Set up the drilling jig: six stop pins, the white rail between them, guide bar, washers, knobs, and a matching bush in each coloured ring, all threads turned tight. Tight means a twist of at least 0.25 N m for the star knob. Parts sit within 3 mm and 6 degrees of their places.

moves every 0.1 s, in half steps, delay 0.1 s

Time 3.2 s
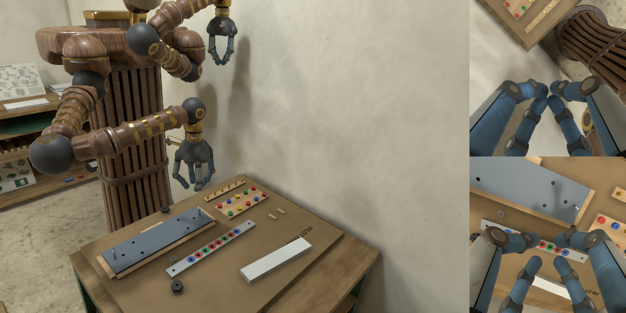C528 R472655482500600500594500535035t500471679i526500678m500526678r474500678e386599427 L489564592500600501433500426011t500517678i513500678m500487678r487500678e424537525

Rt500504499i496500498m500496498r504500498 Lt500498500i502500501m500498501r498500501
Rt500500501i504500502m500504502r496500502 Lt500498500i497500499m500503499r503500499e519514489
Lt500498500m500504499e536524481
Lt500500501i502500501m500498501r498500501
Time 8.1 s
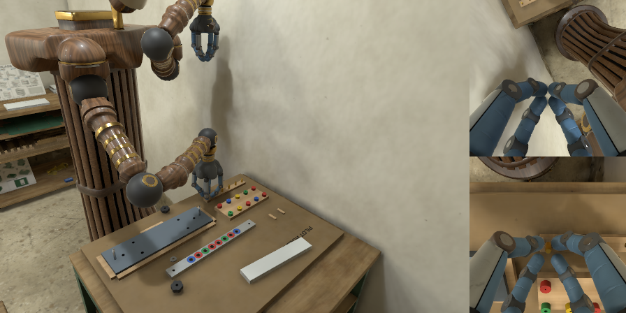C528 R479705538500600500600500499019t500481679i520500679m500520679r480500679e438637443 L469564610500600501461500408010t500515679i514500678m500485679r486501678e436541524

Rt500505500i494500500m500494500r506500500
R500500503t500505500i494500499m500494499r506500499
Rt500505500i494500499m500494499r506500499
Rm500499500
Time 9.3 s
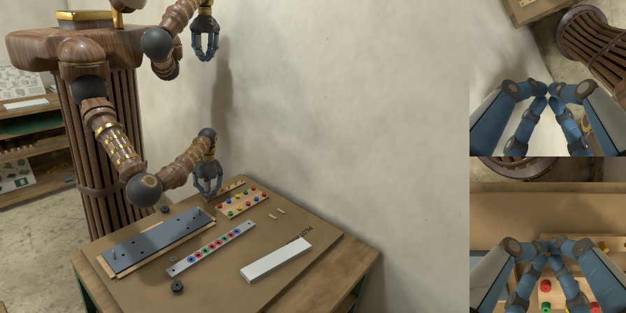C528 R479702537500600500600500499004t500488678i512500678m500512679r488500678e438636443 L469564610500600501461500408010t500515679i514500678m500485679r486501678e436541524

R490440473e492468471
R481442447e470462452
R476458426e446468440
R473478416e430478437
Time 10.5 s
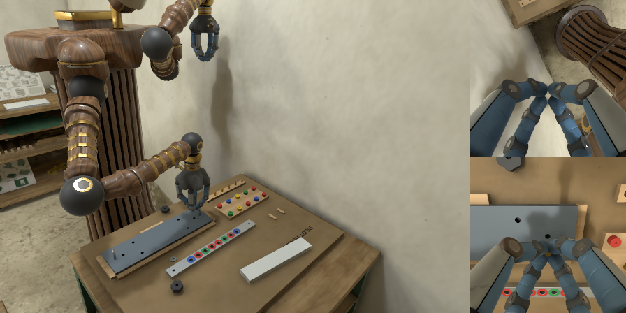C528 R468694499500600500600500499004t500488678i512500678m500512679r488500678e404625418 L469564609500600501461500408010t500515679i514500678m500485679r486501678e436541524

hold
R498498504
R498500504
R501504504
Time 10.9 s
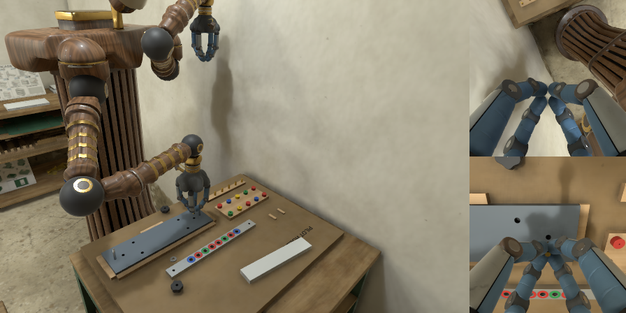C528 R468695499500600500600500499004t500488678i512500678m500512679r488500678e404626418 L470564610500600501461500408010t500515679i514500678m500485679r486501678e436541524

R501512504
R501520504
R500522503
R498518501
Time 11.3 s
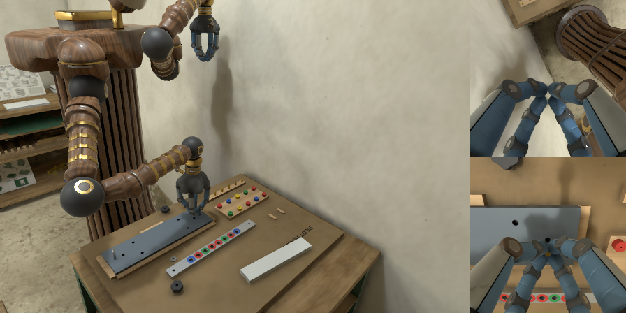C528 R468698499500600500600500499004t500488678i512500678m500512679r488500678e404627419 L469564610500600501461500408010t500515679i514500678m500485679r486501678e436541524

R498514501
R500514503
R500514503e500500500
R500510503
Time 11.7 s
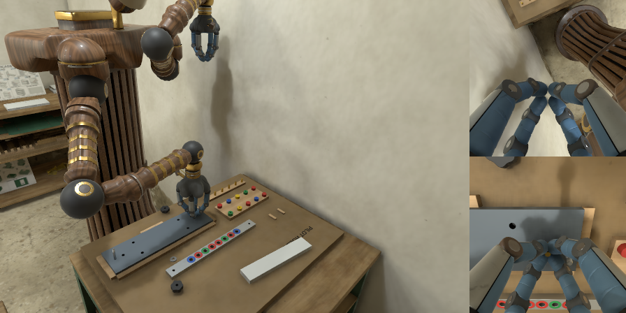C528 R468702499500600500600500499004t500488678i512500678m500512679r488500678e403629419 L469564609500600501461500408010t500515679i514500678m500485679r486501678e436541524

hold
hold
hold
R498500501t500505497i493500496m500493496r507500496
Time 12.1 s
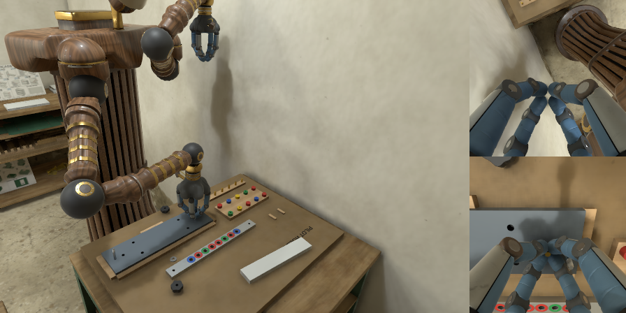C528 R468703499500600500600500499004t500488678i512500678m500512679r488500678e403629419 L469564610500600501461500408010t500515679i514500678m500485679r486501678e436541524

R500502503t500499500i499500500m500499500r501500500
Ri501500500m500501500r499500500
R498496504t500499500i501500500m500501500r498500500
R497484502t500498499i502500499m500502499r498500499
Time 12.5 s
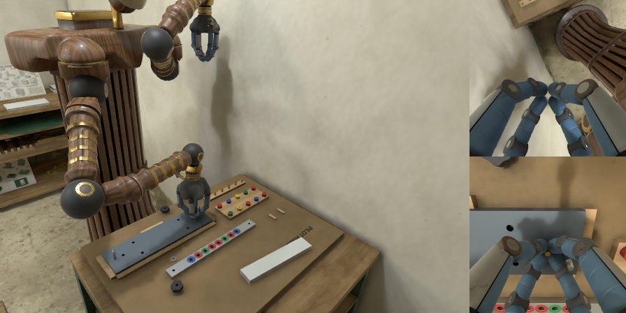C528 R468703499500600500600500499008t500486679i514500679m500514679r486500679e403629419 L469564610500600501461500408010t500515679i514500678m500485679r486501678e436541524

R500468503t500497499i503500499m500503499r497500499
R502456506t500492500i508500500m500509500r492500500
R503448515t500489501i512500501m500512501r488500501
R513446538r490500501
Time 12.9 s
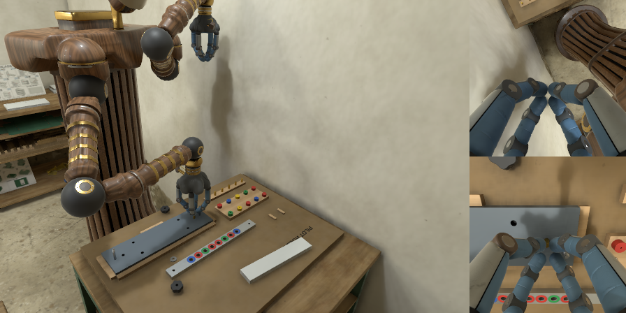C528 R469696500500600500600500499019t500480678i519500678m500519678r481500678e404627419 L469564609500600501461500408010t500515679i514500678m500485679r486501678e436541524

R524448564m500506500e578490525
R532462581e594496540
R536478590e597504551
R535490596
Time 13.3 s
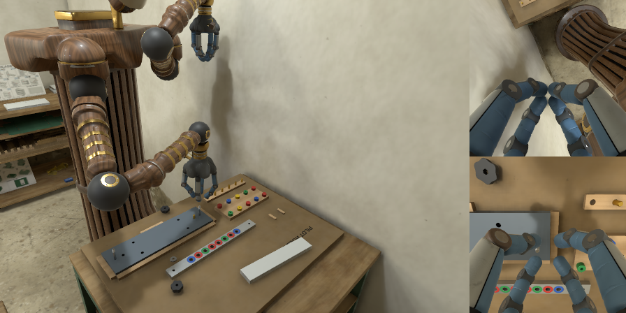C528 R474686514500600500600500499033t500474679i527500679m500526679r474500679e420625424 L470564610500600501461500408010t500515679i514500678m500485679r486501678e436541524

R536496593
R536502593
R533508590e572510569
R529530578e554514560
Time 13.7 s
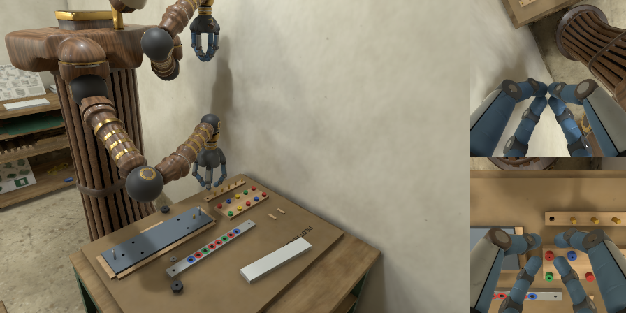C528 R483686535499600500600501499033t500474679i527500679m500527679r473500679e440628439 L469564610500600501461500408010t500515679i514500678m500485679r486501678e436541524

R523552562
R512558536
R504548512
R498526501
